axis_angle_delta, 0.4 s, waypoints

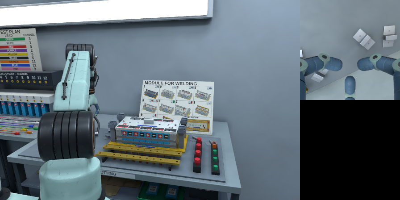R 567 304 89, -5 9 -100, 85 53 1, 27, tips 0 -22 132, 19 11 133, -18 11 132. Base. Camera -449 -319 526, 93 24 -28, 25 -97 -3

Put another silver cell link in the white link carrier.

position: -0.3 5.2 -5.1; rotation: 0.05 0.11 -0.99 10.5; gripper: 2.7; index: -0.1 0.0 0.0; middle: 0.0 0.0 0.0
